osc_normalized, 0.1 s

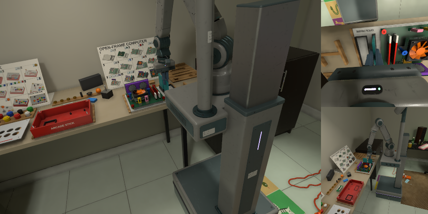R 346 159 101, 0 0 -100, 2 100 0, 6. Base. Camera -582 492 544, 81 -25 -52, -35 -93 -11

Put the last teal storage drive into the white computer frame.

[0.000, 0.000, 0.000, -0.003, 0.004, 0.001, 0.62, 0.000, 0.000, 0.000]
